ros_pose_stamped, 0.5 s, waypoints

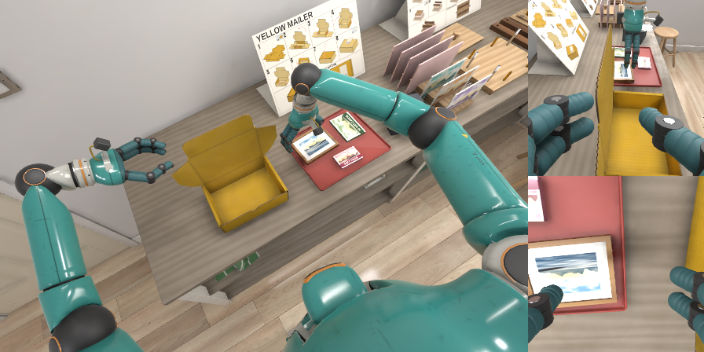R 558 -208 931, 0 2 -100, -2 100 2, 87, tips 0 -53 146, 12 51 147, -12 51 147. L 597 169 1101, 1 -91 -42, -100 -1 -1, 36, tips 0 27 146, 12 -26 147, -12 -26 147. Base. Camera 158 70 1609, 45 -15 -88, -48 -87 -11
right_pose: {position: {x: 0.5585, y: -0.2082, z: 0.9306}, orientation: {x: -0.010, y: 1.000, z: 0.009, w: 0.001}}
right_gripper: {position: 0.0867}
right_thumb: {thumb_x: 0.0000, thumb_y: -0.0526, thumb_z: 0.1456}
right_index: {index_x: 0.0115, index_y: 0.0512, index_z: 0.1467}
right_middle: {middle_x: -0.0115, middle_y: 0.0512, middle_z: 0.1467}
left_pose: {position: {x: 0.5965, y: 0.1693, z: 1.1013}, orientation: {x: 0.596, y: -0.596, z: 0.387, w: 0.374}}
left_gripper: {position: 0.0361}
left_thumb: {thumb_x: 0.0000, thumb_y: 0.0274, thumb_z: 0.1456}
left_index: {index_x: 0.0115, index_y: -0.0259, index_z: 0.1466}
left_middle: {middle_x: -0.0115, middle_y: -0.0257, middle_z: 0.1465}
base: {forward: 0.0000, left: 0.0000, turn_left: 0.000}

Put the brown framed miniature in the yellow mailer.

right_pose: {position: {x: 0.5594, y: -0.2387, z: 0.9270}, orientation: {x: -0.012, y: 1.000, z: 0.007, w: 0.000}}
right_gripper: {position: 0.1089}
right_thumb: {thumb_x: 0.0000, thumb_y: -0.0664, thumb_z: 0.1457}
right_index: {index_x: 0.0115, index_y: 0.0651, index_z: 0.1468}
right_middle: {middle_x: -0.0115, middle_y: 0.0650, middle_z: 0.1469}
left_pose: {position: {x: 0.5964, y: 0.1696, z: 1.1008}, orientation: {x: 0.595, y: -0.597, z: 0.389, w: 0.372}}
left_gripper: {position: 0.0362}
left_thumb: {thumb_x: 0.0000, thumb_y: 0.0275, thumb_z: 0.1458}
left_index: {index_x: 0.0115, index_y: -0.0262, index_z: 0.1466}
left_middle: {middle_x: -0.0115, middle_y: -0.0259, middle_z: 0.1465}
